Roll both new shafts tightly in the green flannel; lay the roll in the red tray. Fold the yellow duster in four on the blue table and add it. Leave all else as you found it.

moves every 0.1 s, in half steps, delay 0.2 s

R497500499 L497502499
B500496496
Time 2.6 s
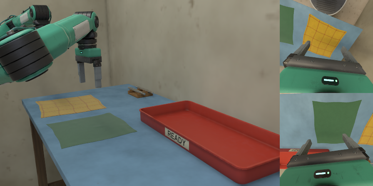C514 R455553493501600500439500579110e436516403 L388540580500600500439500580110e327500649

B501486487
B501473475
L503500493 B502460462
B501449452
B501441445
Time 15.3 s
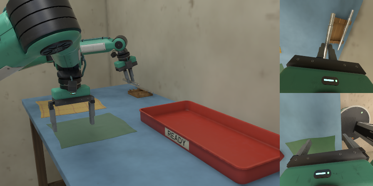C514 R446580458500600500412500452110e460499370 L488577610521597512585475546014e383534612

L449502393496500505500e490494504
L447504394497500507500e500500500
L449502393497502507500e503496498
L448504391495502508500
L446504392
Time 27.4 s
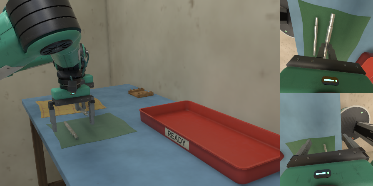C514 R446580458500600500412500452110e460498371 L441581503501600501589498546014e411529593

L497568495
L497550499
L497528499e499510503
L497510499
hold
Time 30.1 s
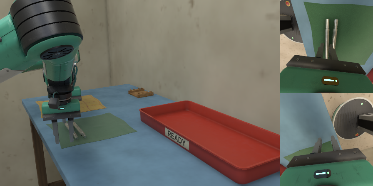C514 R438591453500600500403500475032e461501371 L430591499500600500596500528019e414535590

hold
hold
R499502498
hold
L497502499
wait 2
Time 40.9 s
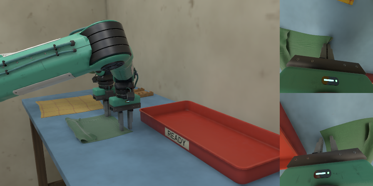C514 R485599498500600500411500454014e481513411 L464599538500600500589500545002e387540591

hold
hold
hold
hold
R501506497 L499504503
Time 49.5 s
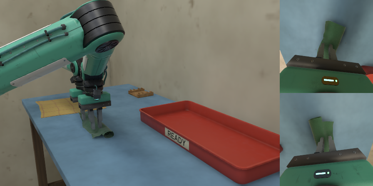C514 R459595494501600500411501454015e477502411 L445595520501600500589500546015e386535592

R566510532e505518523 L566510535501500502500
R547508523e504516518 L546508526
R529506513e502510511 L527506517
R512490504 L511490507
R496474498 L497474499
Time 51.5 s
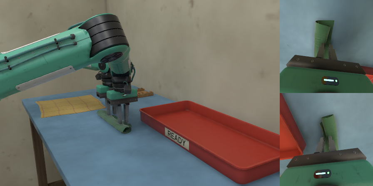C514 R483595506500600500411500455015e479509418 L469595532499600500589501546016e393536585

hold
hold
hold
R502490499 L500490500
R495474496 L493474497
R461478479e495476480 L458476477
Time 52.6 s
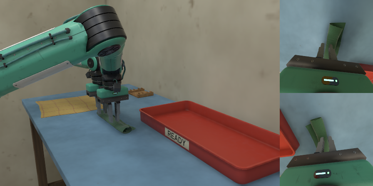C514 R473592501501600500411501454015e478505414 L459592526500600500589499546016e389534589

R534508517 L532508518
R553508526 L553508529
R564508531e503522528 L565508533
R563508530e501520532 L562508532
R547510523e501518525 L545510524
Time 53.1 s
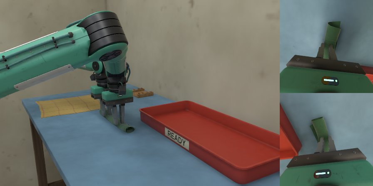C514 R480595505500600500411500454015e479509417 L466595530500600500589500546015e392536587

R527508514e500512516 L526506515
R512494504 L511496507
R506478499 L503480505
R503466486 L490466511e491476508
R501462471 L476460519
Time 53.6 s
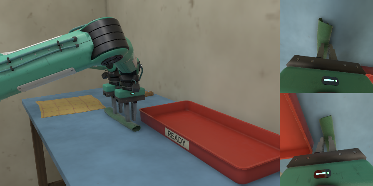C514 R490594510500600500411500454015e479511422 L476594535499600500589501546016e396537583

R505474455 L465474531
R508490444e503490447 L460490541
R508500448e502494454 L464498536
R505500462e501496467 L472500524
R502500480 L484502512
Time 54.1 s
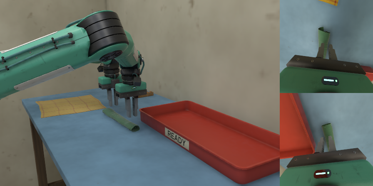C514 R492587501500600500411500455015e479507412 L470587542500600500589500546016e389532589

hold
hold
L499500498
R497504499500500500540 L499502498500500500540
R498514501500500500540 L495512499500500500540
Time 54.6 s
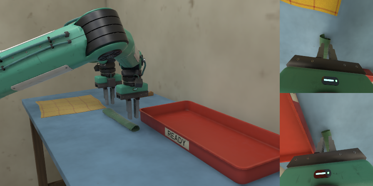C514 R493587496500600500411500455015e479507408 L466587545500600500589500546016e385532592

R497524502500500500534 L491524501500500500534
R498534504 L491534501
R497542502 L493542500
R497546499 L495546499
R497544499e505516511 L497544499e500516500
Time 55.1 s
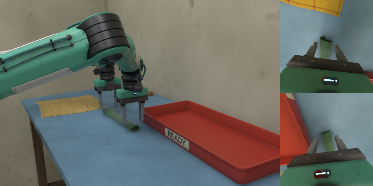C514 R492593497500600500411500455060e480509409 L465592545500600500589500546062e384535593

R498526501 L497528499
hold
hold
R499504498
R499504498500500500496 L498502501500500500496
hold
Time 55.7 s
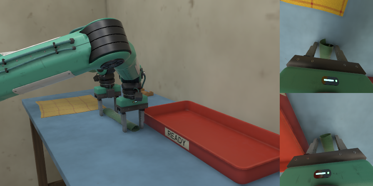C514 R492599497500600500411500455060e481512411 L465599545500600500589500546062e384538593

R497504499498500501496 L497502499500500500496
hold
R497504499500500500496 L500502500500500500496
hold
R497504499501500502496 L500502500500500500496
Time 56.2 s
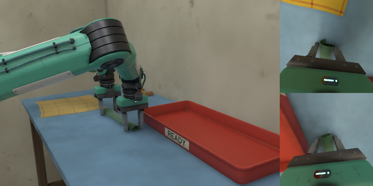C514 R492599497500600500411500455052e481512411 L465599545500600500589500546054e384538593

hold
R499504498498500501496 L497502499500500500496
hold
R497504499500500500496 L497502499500500500496
hold
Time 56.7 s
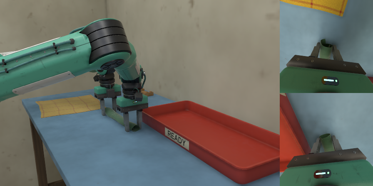C514 R492599497500600500411500455040e481512410 L465599545500600500589500546042e384538593

R497504499500500500496 L499502498500500500496
hold
R497504499498498501496 L499502498500500500496
hold
R497504499500500500496 L500502500500500500496
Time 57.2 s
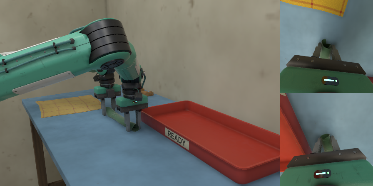C514 R492599497501600500411501455032e481512410 L465599545500600500589500546034e384538593

hold
R497504499501500502496 L500502500500500500496
hold
R499504498500500500496 L497502499500500500496
hold
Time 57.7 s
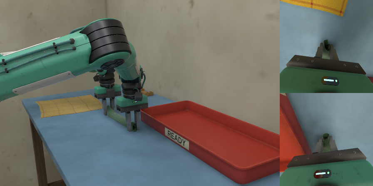C514 R492599497500600500411500454021e481512410 L465599545500600500589500546022e384538593

R498504497498500501496 L497502499500500500496
hold
R499504498500500500496 L500502500500500500496
hold
R499504498500500500496 L499502498502500499497
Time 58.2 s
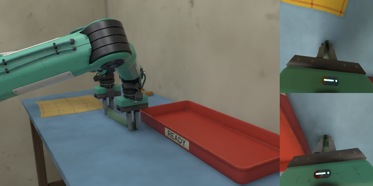C514 R492599497500600500411500454015e481512410 L465599545500600499589500546015e384538593

hold
R499504498500500500497 L500504500500500500497
R499504498500500500505 L498504501500500500497
L497504499500500500497
hold
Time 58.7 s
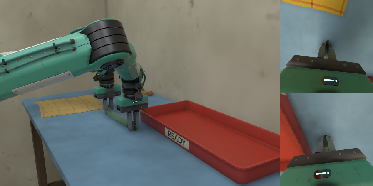C514 R492599497500600500411500454013e481512410 L465599545500600500589500546012e384538593

hold
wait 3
R499502498 L500502500
R497492499 L500492500
R497480499 L499480498
R498472501 L499474498500500500497
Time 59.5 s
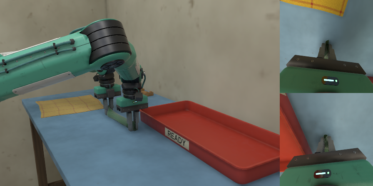C514 R492599497500600500411500454012e481512410 L465599545500600500589500546011e384538593

R498472501500500500505 L500472496
R498482501 L499480498
R498490501 L499490498
hold
hold
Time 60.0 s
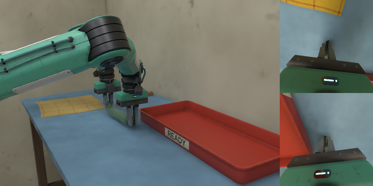C514 R492594497500600500411500454011e480510410 L465594545500600500589500546010e384536593

L499500498500500500500
hold
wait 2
R502472499e495484499 L502472496
R507444496e491474494 L506444494
R510424494e489468486 L511422491
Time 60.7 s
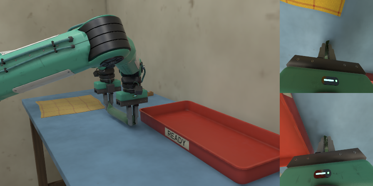C514 R492593497500600500411500454011e480510409 L465593545499600500589500546010e384536593

R517422490502502499500e490472483 L519422489
R536432478502502496500e493478476 L540432480502500496500
R556450468504502495500e496488470 L558450469503502493500
R571474459503502493500 L574474460505502492500
R576492456505502492500 L583492459505502492500
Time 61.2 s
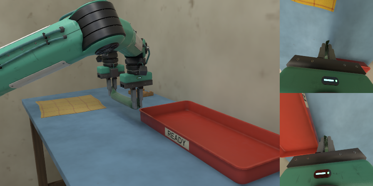C514 R498575494502600501411502455011e478503405 L472575542501600501589498546010e388527588

R579502456504502491500 L584502458504502491500e559494431
R581502455505504490500 L584502458504502491500
R578500455505504490500e503512475 L583500459505502490500
R578500455505502490500e503510477 L583502456505502490500
R581502455504502491500e503514482 L584504458505504490500
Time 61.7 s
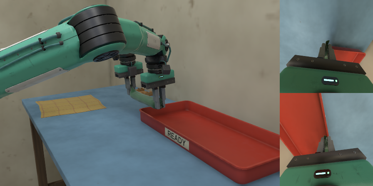C514 R520574483509600505410510457011e478505396 L494573531508600505589491544010e404525571

R579504456504502491500e505518485 L585504460504504491500
R574508457504504491500e506522487 L581510460504502491500
R569516460505504492500e505522490 L576518463504502491500
R551536471505502492500e509528495 L554538474504502491500
R529556482e509530499 L531556486
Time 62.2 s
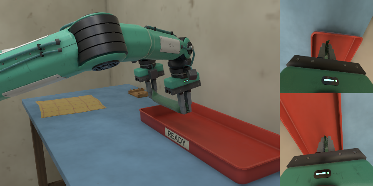C514 R541575471516598508410518459011e479509391 L516575520515599508590483541010e417526547

R509566495e508530502 L511568495
R500564500e509528506 L502566499
R497552499e507524503 L497554499
R496538500e505518504 L496540500
R496530500e504512507 L497530502
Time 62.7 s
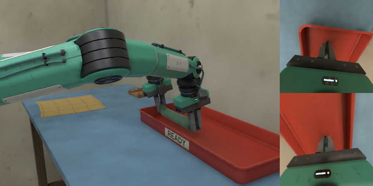C514 R547590468518598509411520460011e481517390 L522590517518598509589480540010e421535534

R496526500e505512509 L497528502
R498516501 L497516502
L497504499
hold
R497500499
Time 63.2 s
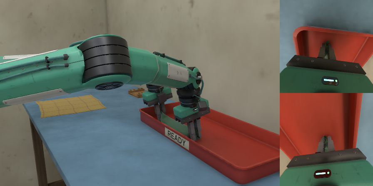C514 R547597468518598509411521460011e482520391 L522597517518598509589480540010e422540535

hold
hold
R498496501500500500539 L496494500500500500540
R498490501 L496488500
R498490501
R497492499 L498494501
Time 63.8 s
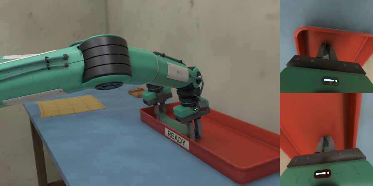C514 R547597468518598509411520460025e482520391 L522596517518598509589480540027e422540535

R497478499 L498486501
R498456501 L497468499
R497430502 L496448500
R492420502500502500500e491464501 L497434502
R473424514500508500500 L491428505500496500500
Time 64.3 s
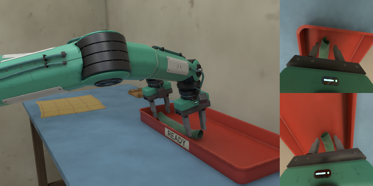C514 R547589468518598509411521460050e482518390 L522591517518598509589480540050e421537535

R448440530501516502500 L481432511500490500500
R421468544499522503500 L465452524497482499500
R406492550500528504500e492470517 L454476533496474500500e476476571
R401502553500530504500e493472523 L447494537494470501500
R400504552500530504500e493472527 L446502535494470501500
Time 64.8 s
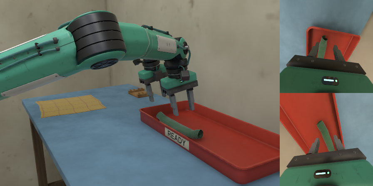C514 R535575474518598507406520472050e479508390 L517575520517598510585480549050e419529540

R400504552500530504500e494474532 L446504535496470500500
R400504554503530505500e493476539 L446504535497468502500
R401502553503530505500e491476543 L446504535495468503500
R400504552501530506500e491476547 L446504535495470503500
R400504552500530504500e490478553 L446504535496470500500
